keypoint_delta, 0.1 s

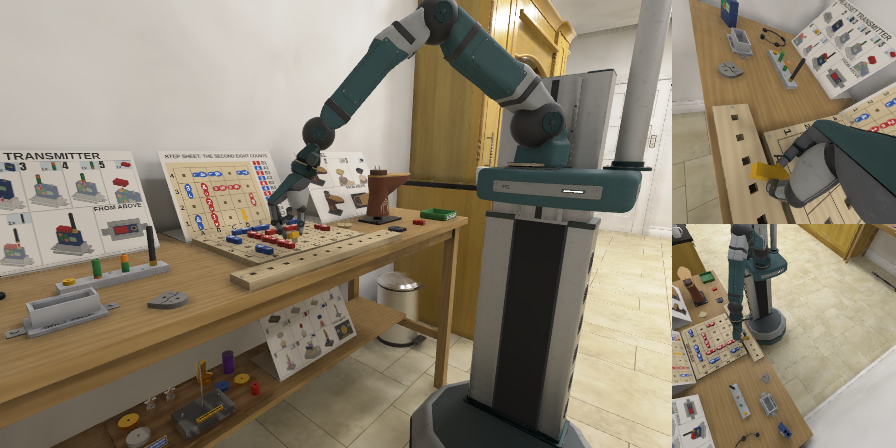R -104 188 779, 23 96 -14, -96 25 14, 9, tips 15 29 124, 16 64 125, 7 43 66. Base. Camera 250, 0 21 98, 100 -1 0

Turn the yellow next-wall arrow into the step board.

R498501522501494480521493483t500503499i500496499m500500500 B500500500
